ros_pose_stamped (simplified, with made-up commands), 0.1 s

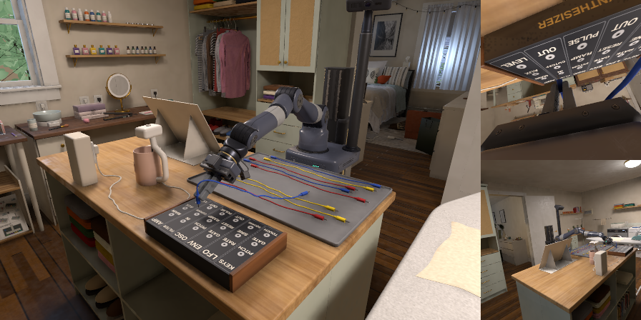R 906 118 97, 80 -1 -59, 1 100 1, 10. Base. Camera 1377 697 470, -69 -63 -34, -67 74 -1
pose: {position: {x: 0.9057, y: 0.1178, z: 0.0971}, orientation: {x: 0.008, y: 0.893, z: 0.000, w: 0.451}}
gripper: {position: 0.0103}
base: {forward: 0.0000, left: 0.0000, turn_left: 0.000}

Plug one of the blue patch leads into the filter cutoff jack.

pose: {position: {x: 0.9122, y: 0.1248, z: 0.0948}, orientation: {x: 0.009, y: 0.891, z: 0.002, w: 0.453}}
gripper: {position: 0.0000}
